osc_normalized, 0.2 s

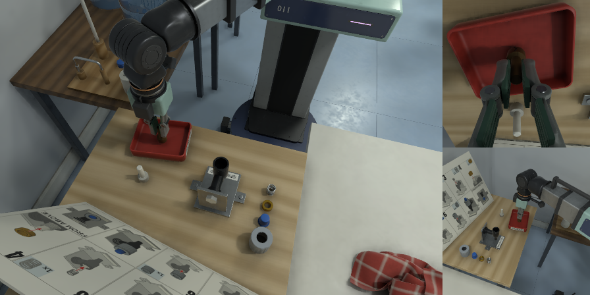R 568 -271 57, 0 0 -100, 0 100 0, 11. Camera 922 -32 617, -52 -13 -84, -28 96 2

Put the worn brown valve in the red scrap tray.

[0.001, -0.001, -0.008, 0.000, 0.000, 0.000, 0.79]
